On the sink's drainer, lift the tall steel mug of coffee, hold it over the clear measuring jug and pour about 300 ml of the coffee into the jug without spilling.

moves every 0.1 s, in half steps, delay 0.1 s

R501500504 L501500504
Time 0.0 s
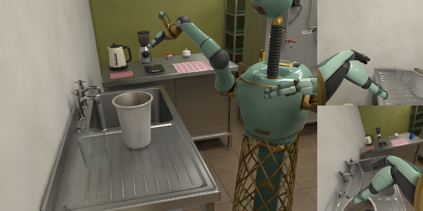C525 R486562550417555505514512598080t513490603i518589604m503590605e551567492 L577575420440551562580530553081t513510603i518411604m503411605e666580431

R507502508502502490500
R516506512506508473500
R523508517511512457500
R526512520516514448500
R530514523518516445500
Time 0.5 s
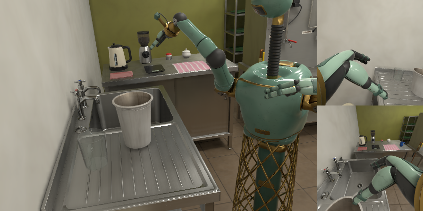C525 R491564552433573514522501598080t513490603i518589604m503590605e548567494 L577575420440551562580530553081t513510603i518411604m503411605e666580431

R532514523523518444500
R532514523527518442500
R530516521529518443500
R530516521530518447500
R534518524532516448500
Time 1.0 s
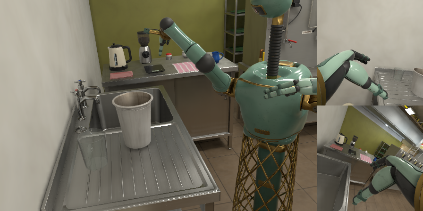C525 R501568559484589543529463588080t513490603i518589604m503590605e539571495 L577575420440551562580530553081t513510603i518411604m503411605e666580431

R534518524534516448500e469558475
R534518524537516451500
R536518524539516451500
R535518526541516454500
R535516526542516456500
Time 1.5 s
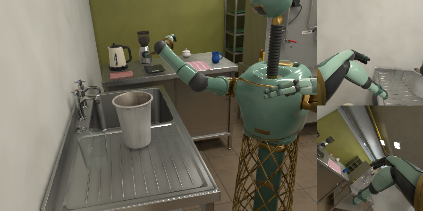C525 R512572566532564570513424564080t513490603i518589604m503590605e531587488 L577575420440551562580530553081t513510603i518411604m503411605e666580431

R537516529544516457500
R536518531546516459500
R536516531545518461500
R536512532547520463500
R535510534549522464500
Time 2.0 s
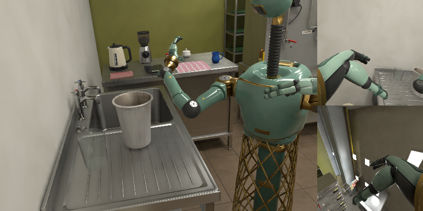C525 R522575573561511579485404525080t513490603i518589604m503590605e524615490 L577575420440551562580530553081t513510603i518411604m503411605e666580431

R533508534549524466500
R529504535548528470500
R525502534547532471500
R521500533545536473500
R515498532541540474500
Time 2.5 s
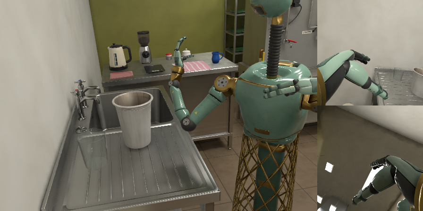C525 R531574582574457552456411489080t513490603i518589604m503590605e524646518 L577575420440551562580530552081t513510603i518411604m503411605e666580431

R510496531538542476500
R504498528536544475500
R498502526532548474500
R493506523527550471500
R487508520525548469500
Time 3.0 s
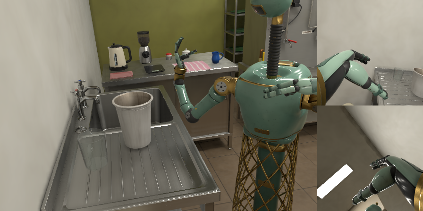C525 R531573588570428498429431486080t513490603i518589604m503590605e531651546 L576575420440551562580530552081t513510603i518411604m503411605e665580431

R480516518524548466500
R472524514522548464500
R464536513523546462500
R455546509523542460500
R446560504526538459500
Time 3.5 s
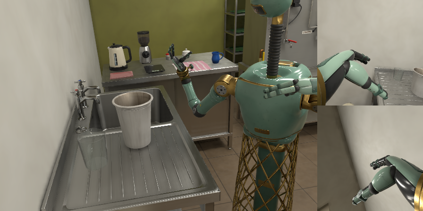C525 R521580591530416455408461511080t513490603i518589604m503590605e541651559 L577575420440551562580530552081t513510603i518411604m503411605e665580431

R438572503530534457500
R436580500534528458500
R437582498537524461500
R437584496540522466500
R438584494542520468500
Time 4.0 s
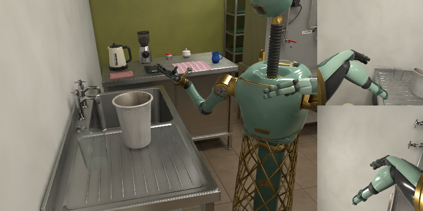C525 R503599590487429431405489529080t513490603i518589604m503590605e550651564 L576575420440551562580530553081t513510603i518411604m503411605e665580431

R440584495544520469500
R440584493547522471500
R440584493549524474500
R440586493548524478500
R444582492545526481500
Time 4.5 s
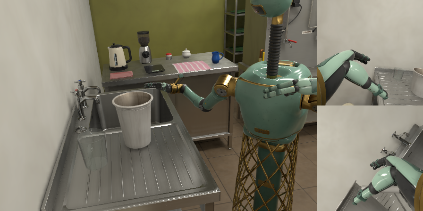C525 R482627588454476415412498548080t513490603i518589604m503590605e551648568 L576575420440551562580530553081t513510603i518411604m503411605e665580431

R449576491544526485500
R457564491537524490500
R469550493528520494500
R482530496517512496500
hold
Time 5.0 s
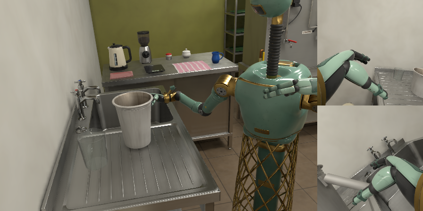C525 R469647586436510424423488563080t513490603i518589604m503590605e549652563 L576575420440551562580530553081t513510603i518411604m503411605e665580431

R502500502502502500500
hold
R502498500500500500500
R499504496
R493514486
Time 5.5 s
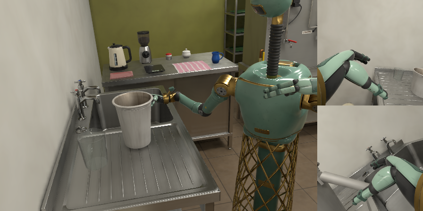C525 R469648586435512425424487564080t513490603i518589604m503590605e549652562 L576575420440551562580530553081t513510603i518411604m503411605e665580431

R488520479
R485518474
R482514471
R480510469
R480506469
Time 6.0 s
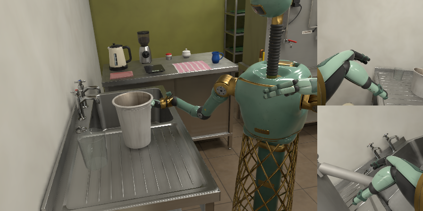C525 R464652579435512425424487564080t513490603i518589604m503590605e547654558 L576575420440551562580530553081t513510603i518411604m503411605e665580431

R481504467
R485504464
R494506464
R511506470500498498500
R529502480501494496500
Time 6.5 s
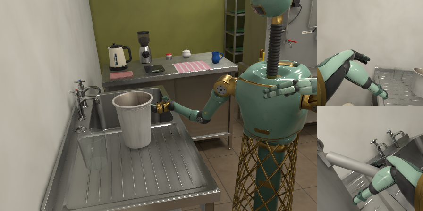C525 R460654569435512425424488564080t513490603i518589604m503590605e546657552 L576575420440551562580530553081t513510603i518411604m503411605e665580431

R539500490499492496500
R542498495499490496500
R544498497499490494500i499498501
R544500497499490494500i499497501
R542498495499490494500
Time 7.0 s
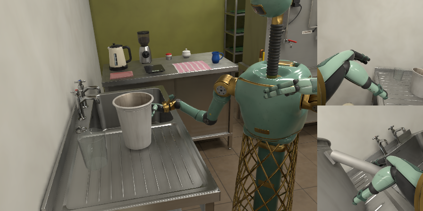C525 R470654567442515420419492558080t513490603i518591604m503590605e553659552 L577575420440551562580530553081t513510603i518411604m503411605e665580431

R542498495499490494500
R539500492497490495500
R535498491497492495500
R530498492499492496500
R524498495498494498500
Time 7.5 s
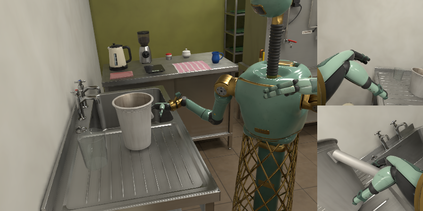C525 R480654565449518416414497551080t513490603i518587605m503590605e561660553 L576575420440551562580530553081t513510603i518411604m503411605e665580431

R515500497
R507500497500498500500i500501500
Ri500502499
hold
hold
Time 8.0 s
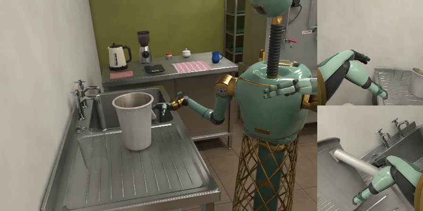C525 R483654564451518414413498549080t513490603i518588604m503590605e563660554 L576575420440551562580530553081t513510603i518411604m503411605e665580431

hold
hold
R503498503
hold
R503500503
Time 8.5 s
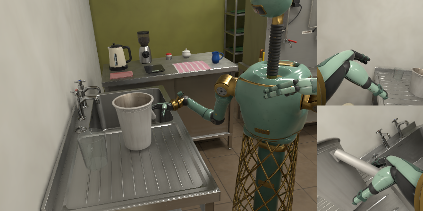C525 R483654564451518414413498549080t513490603i518589604m503590605e563660554 L576575420440551562580530553081t513510603i518411604m503411605e665580431

hold
hold
R491500496500498500500
R481502492498496500500
R474502490498494500500
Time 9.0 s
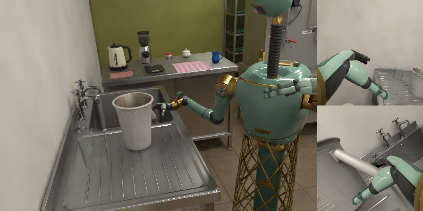C525 R481654564452517414412498548080t513490603i518589604m503590605e562660554 L577575420440551562580530553081t513510603i518411604m503411605e665580431

R472502490500494498500
R474504486500494498500
R481504484498496500500
R485502484500496500500
R488502487500496500500
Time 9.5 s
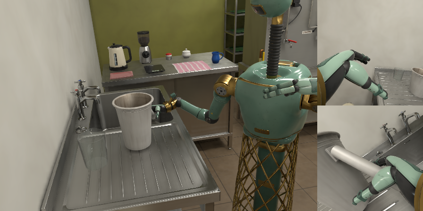C525 R474655559457517411410500543080t513490603i518589604m503590605e556659555 L576575420440551562580530553081t513510603i518411604m503411605e665580431

R492502488
R496502491
hold
hold
hold
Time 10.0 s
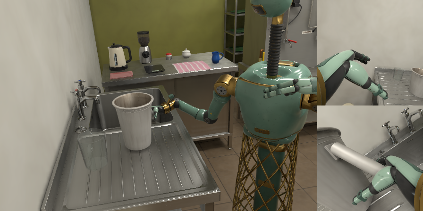C525 R472655558459517411409500542080t513490603i518589604m503590605e554659554 L577575421440551562580530552081t513510603i518411604m503411605e665580431

Ri500494502m500493500
Ri500487503m500481501
Ri501479504m500480501
Ri502479502m499485502
Ri502479500m500480496
Ri500479498m501481495
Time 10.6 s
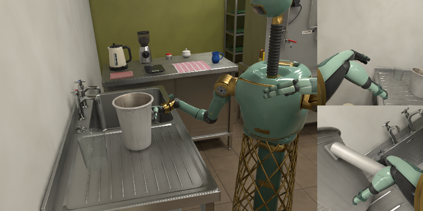C525 R472656557459517411409500542068t513490603i519570608m503570607e554659554 L576575421440551562580530552081t513510603i518411604m503411605e665580431

Ri499480496m501481494
Ri498481494m501483491
Ri498483493m500484490
Ri498487493m500485489
Ri499491494m500487488
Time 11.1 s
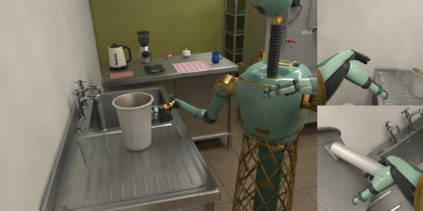C525 R472655557459517411409500542039t513489603i518540602m504542596e554659554 L576575421440551562580530553081t513510603i518411604m503411605e665580431

Ri500495495m500488487
Rt502509501i500496495m500490486
Rt503518502i500497495m500492486
Rt504529502i499497495m500496489
Rt503536499i499497495m500499492
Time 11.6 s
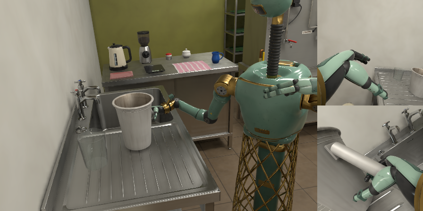C525 R472655557459517411409500542017t514497605i517529593m504524577e554659554 L576575421440551562580530553081t513510603i518411604m503411605e665580431

Rt504537493i499498495m500501494
Rt504537485i500498495m500502494
Rt505535481i500497494m500502495
Rt505533481i499495492m500503495
Rt504532481i499493491m500503495
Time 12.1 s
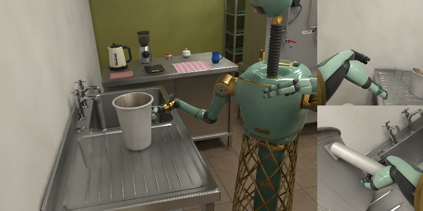C525 R472655557459517411409500542000t518530603i517531588m504525565e554659554 L576575421440551562580530553081t513510603i518411604m503411605e665580431

Rt504530481i499492489m501503495
Rt504529481i499492488m501503494
Rt505528482i499492488m502502493
Rt504527482i499492487m502502492
R500498500t504527482
R500490500i499491487m501501491e495492497 L502492500e500492500
R500476500t504526482i499492488e495478497 L502476500e500478500
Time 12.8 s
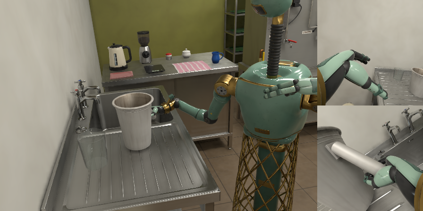C525 R472655557459518411409500542000t519542596i517535580m505528562e554659554 L577575420440551562580530553081t513510603i518411604m503411605e665580431

R502460500t504526482i499492488e498464502 L504462501e500464500
R505446503500500500500t504525482i499492488e499456504 L508452502e498454502
R509438506i499492488e499454506 L510446502e496452501
R507448506i499493488e498456502 L509452504e494456499
R505456503e496458499 L507460504e494458499
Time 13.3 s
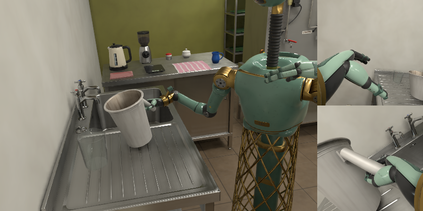C525 R472643557459519411409500542000t520546595i518539579m504528563e554649554 L576563420440551562580530552081t513510603i518411604m503411605e665570432

R504452499i499492488e496460499 L506460499e494458499
R507452497e495460497 L507462497e495460497
R507456497e495460495 L507466497e495460497
R506466499493500505500e493462494 L506476499e498464498
R506482501491500504500 L508488502
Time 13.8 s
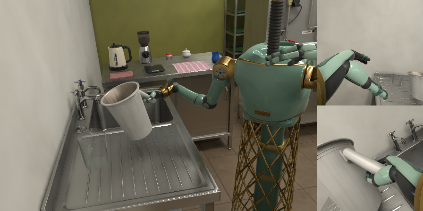C525 R472633557459520411409500542000t520547594i518540579m504529562e554638555 L576552420440551562580530553081t513510603i518411604m503411605e665559431

R504492501491500504500 L508498502
hold
R504492501493500505500
hold
R506490499495500505500 L506502501
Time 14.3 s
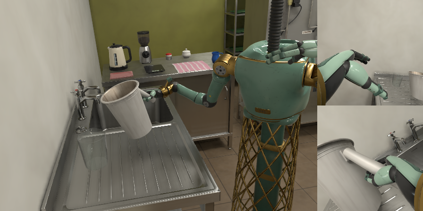C525 R472632557459518410409501541000t520548594i518540579m504529562e554635554 L576552420440551562580530553081t513510603i518411604m503411605e666557431

R505476497501500504500 L497514505
R501460494505500503500 L484528509
R498448491510500502500 L473538512500500502500
R496440491512500503500 L464546515
R496432489516500501500 L457556517500498502500
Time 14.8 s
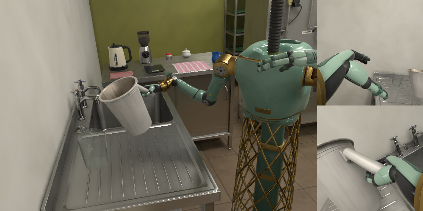C525 R471624556460527413409498541000t520548594i518540579m504529562e554634556 L570558422440551562580530552081t513510603i518411604m503411605e665558430

R497424487518500500500 L453562518
R495422485518500500500 L453566520502498502500
R495424485518502500500 L453566520
R496428483521502498500 L453566520500498502500
R496432481521502498500 L451568520
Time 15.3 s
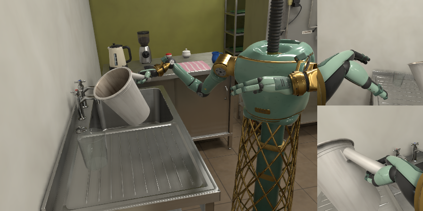C525 R468606552461549422409492540000t520548594i518540579m504529562e548626566 L555576428439550561578531553081t513510603i518411604m503410605e656563425

R495442478519504498500 L451570520500498502500
R493452478517504496500 L453570520
R493462478518504494500 L455568519502500502500
R491470477518504492500 L455570519
R489480477518504492500 L455572519500498502500
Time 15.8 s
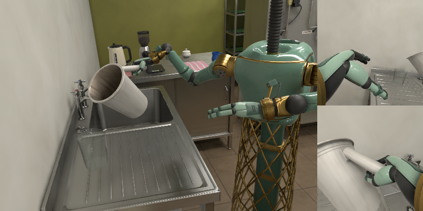C525 R464595546464568437409490541000t520548594i518540579m504529562e538612571 L540596433437548561578532554081t513510603i518411604m503411605e643575419

R489488477517504489500 L457570519
R487492475517504487500 L457570519499498504500
R485496474517504489500t499522482 L457570519
R485498476517504489500 L457570517
R487500477515504489500 L459566518500498502500
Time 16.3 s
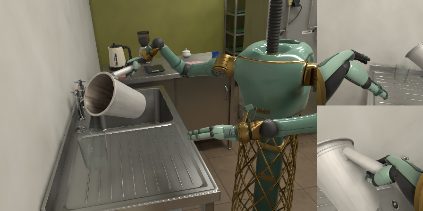C525 R458595539473584453410494543000t519548594i518540578m504529562e529600570 L525616438436547560577534555081t513510603i518411604m503411605e628594420

R488502479512504490500i499492489 L466558515
R492502482510504492500 L475550513
R495502487508502493500 L481540512
R498500491507502495500 L486530509
R503496497t499521482 L495516505
